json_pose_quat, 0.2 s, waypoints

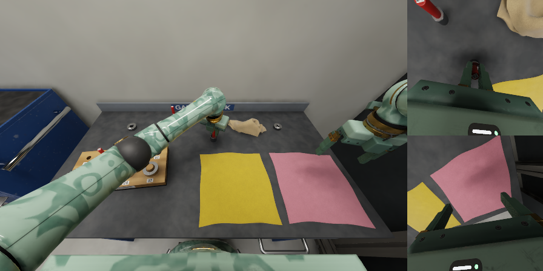R 379 -432 980, -1 -1 -100, -26 -97 1, 110. L 570 -51 872, 19 -9 -98, -44 -90 0, 15. Base. Head 0 50. Camera 153 0 1346, 64 0 -77, 0 -100 0
{"right": {"position": [0.379, -0.432, 0.980], "rotation": [0.004, 0.992, -0.129, -0.003], "gripper": 0.110}, "left": {"position": [0.570, -0.051, 0.872], "rotation": [0.021, 0.969, -0.222, 0.102], "gripper": 0.015}, "base": [0.000, 0.000, 0.000], "head": [-0.001, 0.871]}

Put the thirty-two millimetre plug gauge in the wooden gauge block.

{"left": {"position": [0.571, -0.051, 0.895], "gripper": 0.000}, "head": [-0.002, 0.872]}
